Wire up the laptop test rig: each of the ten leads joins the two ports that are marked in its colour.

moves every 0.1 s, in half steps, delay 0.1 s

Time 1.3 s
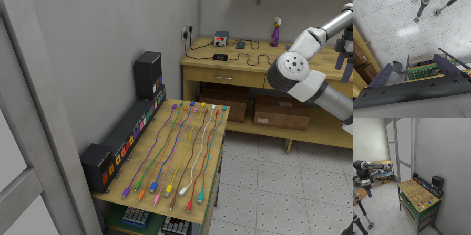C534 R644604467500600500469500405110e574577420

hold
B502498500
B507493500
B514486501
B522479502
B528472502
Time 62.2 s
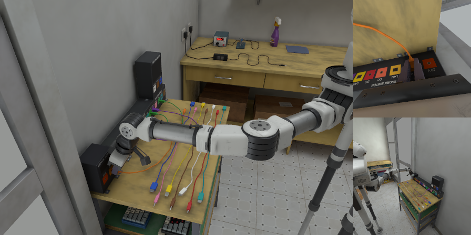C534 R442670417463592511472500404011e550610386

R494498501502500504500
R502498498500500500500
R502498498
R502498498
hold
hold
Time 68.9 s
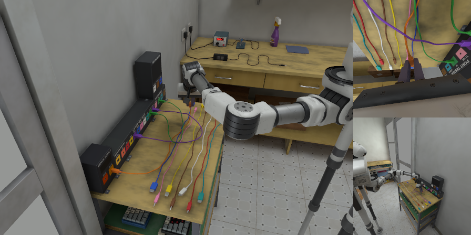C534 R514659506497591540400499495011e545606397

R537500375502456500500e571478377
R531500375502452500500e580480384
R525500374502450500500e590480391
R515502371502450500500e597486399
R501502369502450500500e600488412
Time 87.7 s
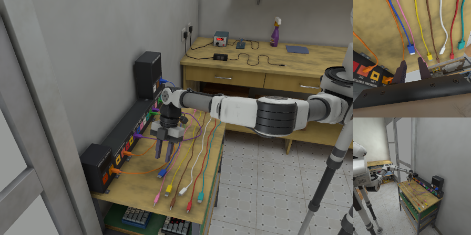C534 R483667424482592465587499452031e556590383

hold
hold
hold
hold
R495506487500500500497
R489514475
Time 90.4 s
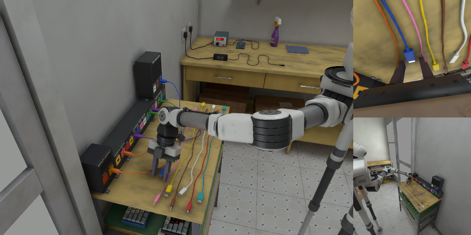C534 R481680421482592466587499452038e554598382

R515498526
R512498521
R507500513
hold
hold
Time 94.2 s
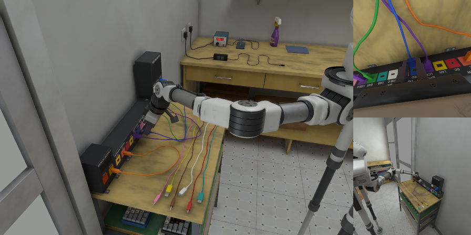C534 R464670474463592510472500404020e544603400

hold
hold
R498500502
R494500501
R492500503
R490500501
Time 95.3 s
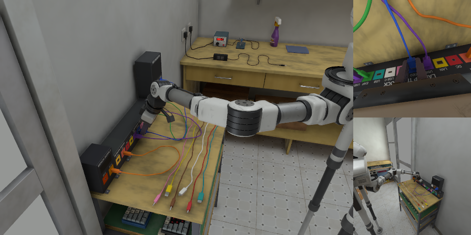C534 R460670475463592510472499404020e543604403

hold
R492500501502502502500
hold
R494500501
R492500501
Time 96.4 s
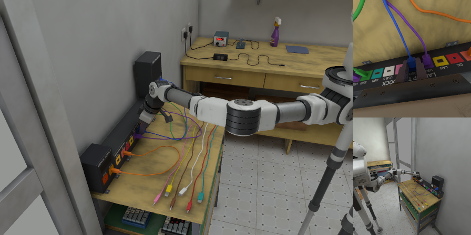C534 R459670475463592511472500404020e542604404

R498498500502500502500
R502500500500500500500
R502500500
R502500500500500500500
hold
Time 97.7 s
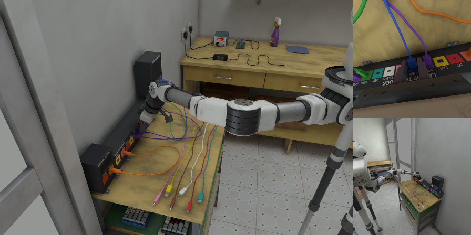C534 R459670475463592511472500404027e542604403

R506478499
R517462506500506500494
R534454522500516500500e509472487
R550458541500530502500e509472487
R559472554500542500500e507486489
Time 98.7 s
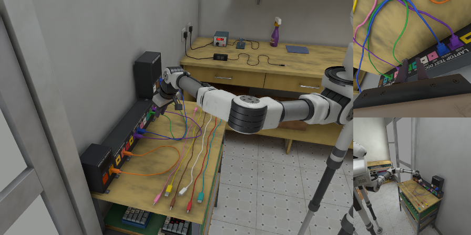C534 R480659493473592528427500431021e544601401

R549502549500550500500e492512515
R549502549500548500500
R549500549500548500500
R553500550500550500500
R553502550500550500500e489516529
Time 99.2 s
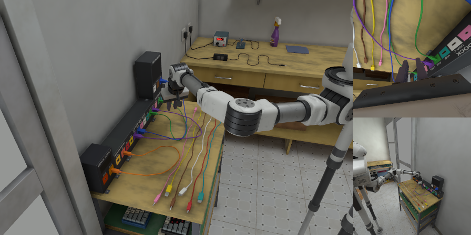C534 R493659507489592537404500470021e542606405

R555502552500550500500e488514535
R559502554500550498500e488514541
R564504561500550498500e489514545
R571506570500548500500e488510555
R571514570500536500500e490510553
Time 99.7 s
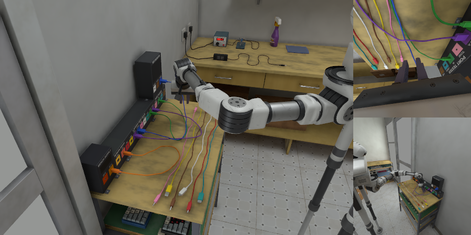C534 R509660521507592538401501517021e538609417

R562522565500518500500
R541534547
R516536524
R501528506
R498512502
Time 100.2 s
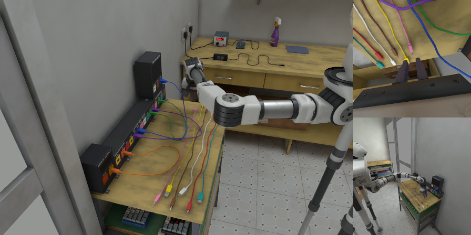C534 R520666534512592537404501529021e537612425

hold
hold
hold
R500514498
R500528498
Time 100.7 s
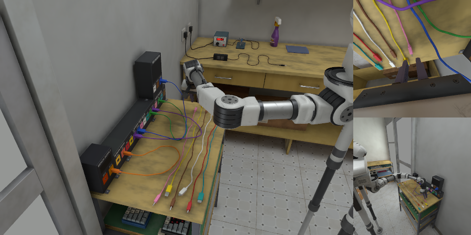C534 R520668534512592537404501528021e537613425

R502544500500502500500e500516502
R502550500
R500546500
R500536500
R500520500
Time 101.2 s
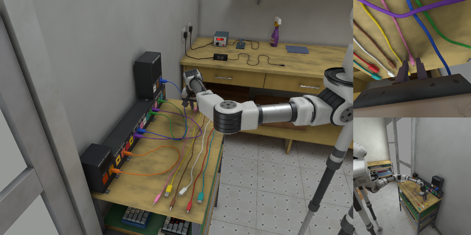C534 R520679534512592537404501529021e537618425

hold
hold
R500504500500500500480
hold
hold
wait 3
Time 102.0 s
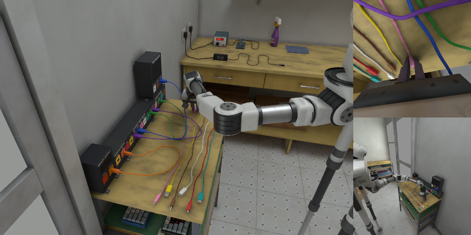C534 R520680534512592537404501529010e537620425

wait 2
R500488498500498500500
R498470496500494500500
R498452496500484500500e497466486
R497446494500470500500e500456484
R491446491500458500500e502454484
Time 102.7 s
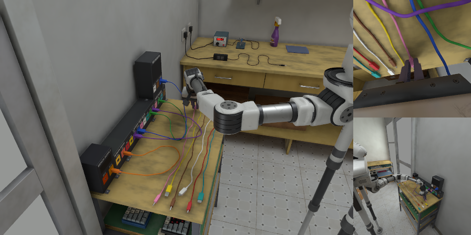C534 R520674533509592538402501521010e537614422

R483450490500452500500e504452480
R475456489500450500500
R469462489500448500500
R463472488500448498500
R459480488500448500500e504466500
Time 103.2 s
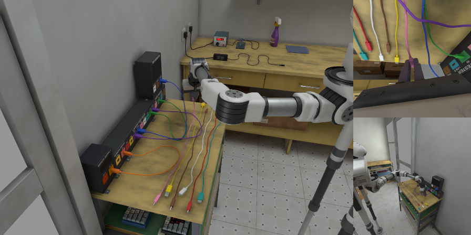C534 R514662530491592538403500476010e538603419

R457488488500448500500
R457494486500448500500
R455498485500448500500
R453502487500448500500e500484520
R453506487500448502500e500486522
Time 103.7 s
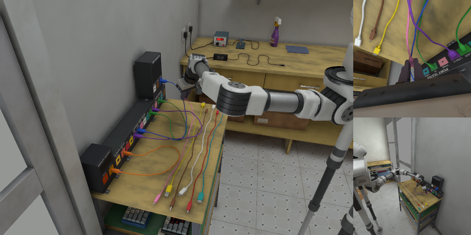C534 R502660526475592529425500434010e539598422

R451508487500448502500e499490526
R451516489500448500500e499496530
R448524493500450500500e496508540
R448536501500460500500e495516544
R451544509500472500500
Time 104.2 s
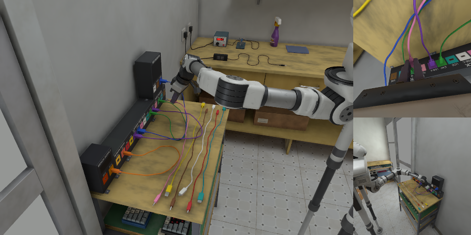C534 R490663524464592515460500408010e538597429

R457532512
R463514510
R479502506
R494500503
hold
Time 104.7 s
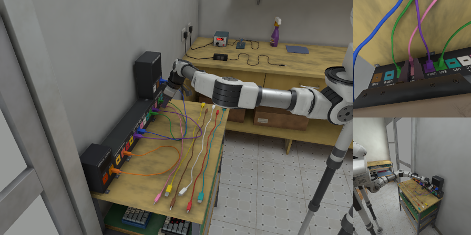C534 R480670526463592511471500404010e538602438

R500500500500498500500
hold
hold
hold
R496500500
R492500499
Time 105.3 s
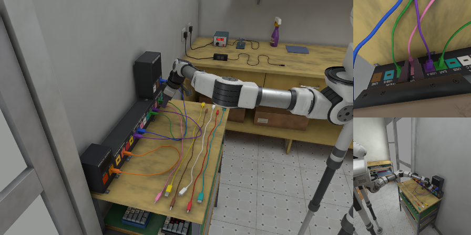C534 R480670526462592510472499404010e538602438

R490502501
R490500503
R490500503
R492500503
R490500503
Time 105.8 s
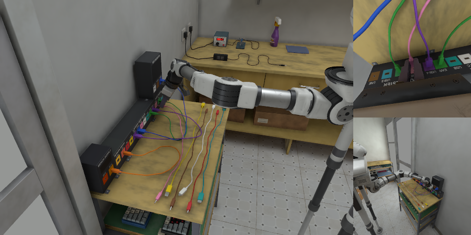C534 R477670526463592510472499404010e538604439

R490500503
R490500503
R488500503
hold
R494500501
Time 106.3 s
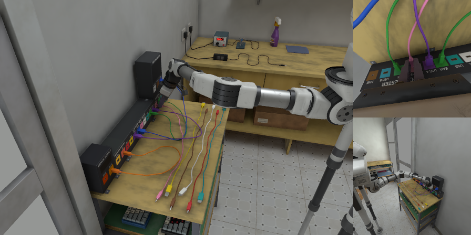C534 R475670527463592510472499404010e538604441

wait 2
R490500501
R486500503502500504500
R482500502
R478498502501500506500
R476498500503498508500
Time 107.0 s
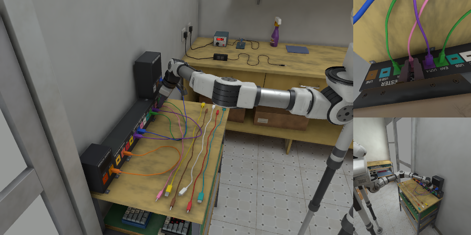C534 R474670527463592510472500404010e538605442

R478496498
R478496498
R480496498
R490498499500500504500e502490498
R500500498500500500500
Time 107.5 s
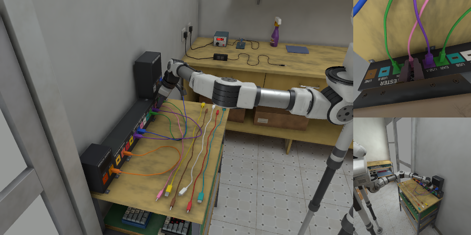C534 R474670527462592511472500404010e538604441

R502500498
hold
hold
R500500498498500500510
R502500498498500500507
hold
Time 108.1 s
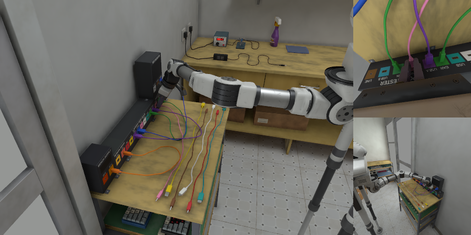C534 R474670527462592511472500404010e538604441

R502500498
hold
hold
R502492500
R504478498
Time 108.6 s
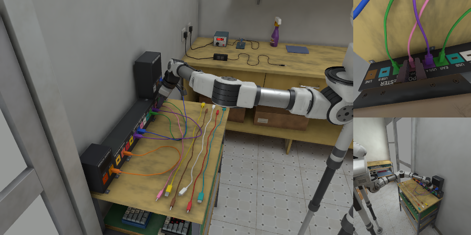C534 R474670527462592511472500404017e538604441

R508462485500498500500
R512454461502494500500
R511456431502486500500e503462436
R508470400500476500500e508460418
R504484384500466498500e511470417
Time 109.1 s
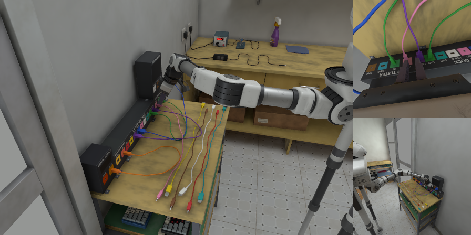C534 R477660517461592508479500402017e539596428

R503496376500458498500e515478417
R503502376500454498500e518480421
R503502378500452500500e519482430
R502502380498450500500e521484438
R502502384498450498500e522486442
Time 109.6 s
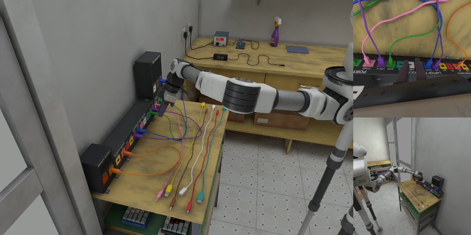C534 R478659484461592493519501402017e544590408

R504502386500450498500e521486448
R504502388500450498500e523488450
R504500386498450500500e523490452
R504500384498450500500e525492452
R506502382500452500500e527492451
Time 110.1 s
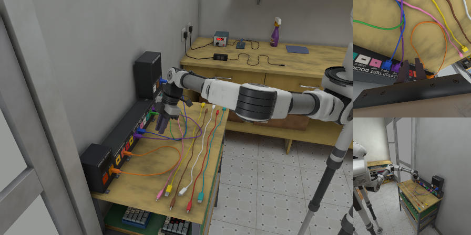C534 R479659453469592476561500421017e550587394

R507502378500452498500e529496451
R505500376500456498500e531496451
R505502376500460500500e531498453
R505504378498468500500e535498451
R502506380498478500500e537502452
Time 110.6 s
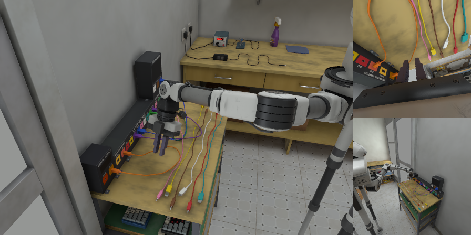C534 R480659424480592467586500449017e557587383

R501514390500488500500e533510455
R500526407e528516461
R496534437e514514477
R495536471e501518492
R497526494
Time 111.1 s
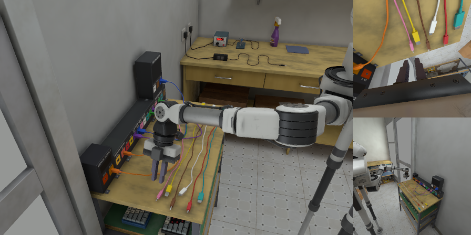C534 R481665398484592465591500458017e565589373

R498512500
R500502500
hold
hold
hold
R498510496500498498500
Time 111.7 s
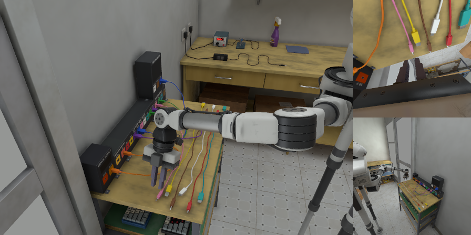C534 R480668397484592465591500458017e564591372

R497522490
R497532488
R497534488498500500500
R497534490
R498534496
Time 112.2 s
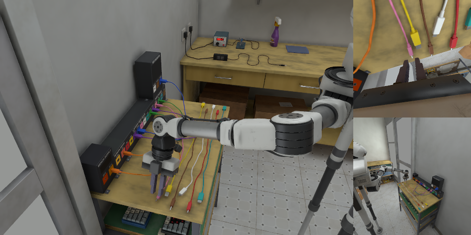C534 R479676394485592464591498459017e563596372

R503528506e496510502
R508520517e496504504
R510510523e495498506
R510504523
R506500517
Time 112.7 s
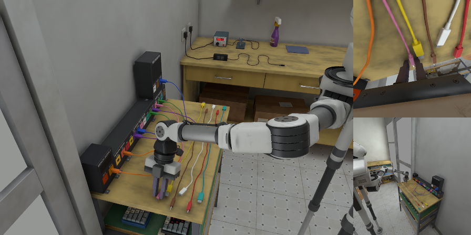C534 R481680398485592464591499459017e562598373

hold
hold
hold
R500502498502500500483
R502502498
R502502498
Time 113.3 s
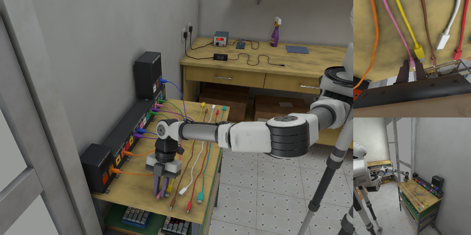C534 R482680399485592464591499459017e562598373

hold
hold
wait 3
R500486502
R504468504500502500500
R509442511500506500500
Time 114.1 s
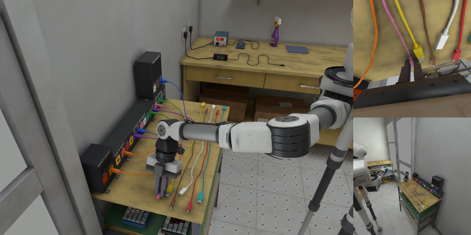C534 R482679399485592465591499459010e563596372

R518426522500514500500e519452496
R533422548500526500500e527440495
R551436572500538500500e530464485
R561460587500546500500e524496478
R563480591500548498500
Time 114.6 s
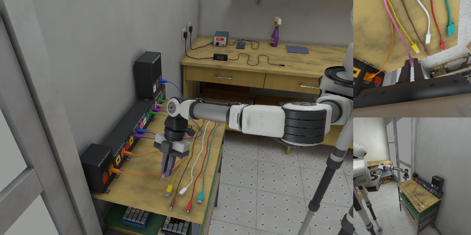C534 R491661411477592469579500439010e569587369

R559494593500550498500
R553498592500552500500e502494502
R541500593500552500500e493496507
R530500596500550500500e480502518
R512502602502550498500e467508527
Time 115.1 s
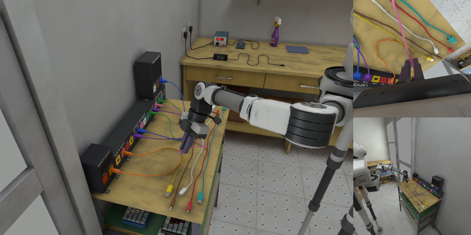C534 R503659433466592481547499412010e570586369

R491502602502552498500e460510536
R466500597500552500500
R446500595500550500500
R426502591502548500500e448528557
R415504586502546502500e449530561
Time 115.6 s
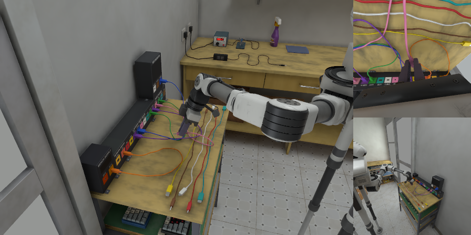C534 R497660462463593500498499400010e556591383

R407512581502538502500e449534569
R408524575500528502500e450540575
R418540554500514500500e459542568
R432550531e473540549
R446536515
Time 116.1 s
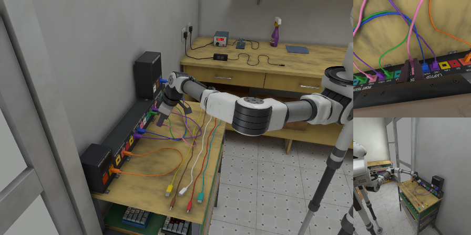C534 R474666480464593510472500404010e544601400

R459516508500500502500
R477504504
hold
hold
hold
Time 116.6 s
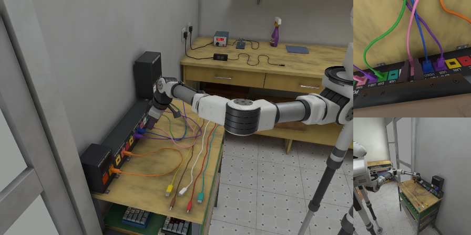C534 R467670482464593511471500404010e542604404

R496498500
R492498499500498500500
R492498501
R492500503
R492500503
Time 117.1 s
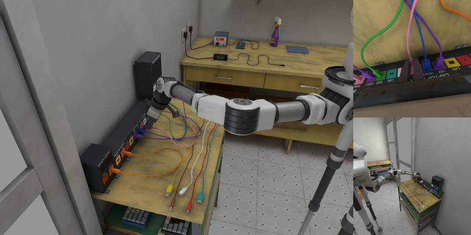C534 R465670482464593510472500404010e542604405

R490500503
R490500503
R490500503
R490500501
R488500503
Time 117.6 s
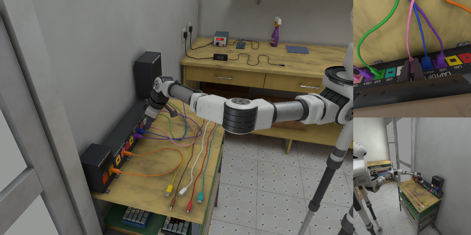C534 R463670483464593510472500404010e541605407

R488500503
hold
hold
R490500501
R486500501502500504500
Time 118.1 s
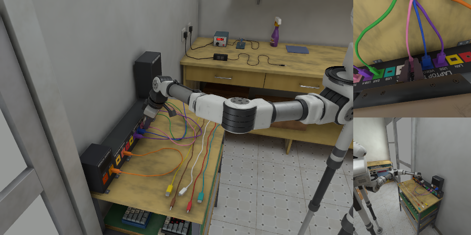C534 R463670483465593510472500404010e541606408

R484498502501500506500
R480498502501498508500
R480498500503498508500
R480496500
hold
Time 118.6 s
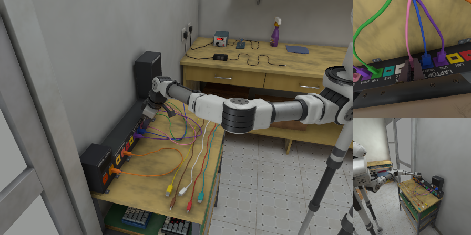C534 R461670484464593511472500404010e541606409

R482496500
R492498499500500504500e502490498
R500498498500500502500
R502500498
hold
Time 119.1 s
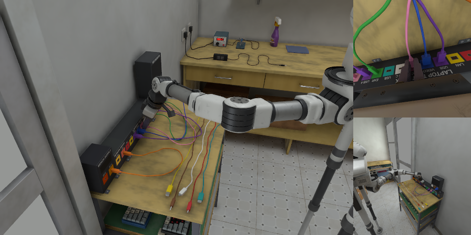C534 R461670484463592511472500404010e541605408

hold
R500498498500500498510
R500498498500500498507
hold
hold
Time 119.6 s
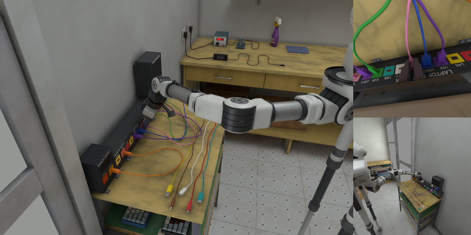C534 R461670484464593511472500404010e541605408

hold
hold
R504494500
R506480499
R512464485500494502509
R520454466500482502500
